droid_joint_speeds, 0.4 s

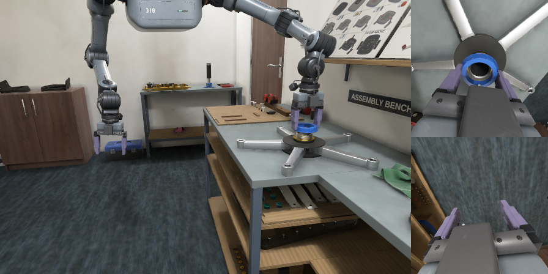R joints -42 12 -4 111 2 -68 21, 171 -294 -11, 4 -11 -99, -21 -97 10, 94. L joints 48 49 -64 69 -73 -21 91, 489 407 100, 0 0 -100, -17 -99 0, 76. Torso joints 542. Base. Camera 1268 -228 363, -91 29 -30, 31 95 -3

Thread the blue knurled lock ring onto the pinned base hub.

[0.00, 0.00, 0.00, 0.00, 0.00, 0.00, 0.00, 0.00, 0.02, -0.01, -0.15, -0.04, 0.13, 0.06, -0.76, 0.30, 0.000, 0.000, 0.000, 0.000]
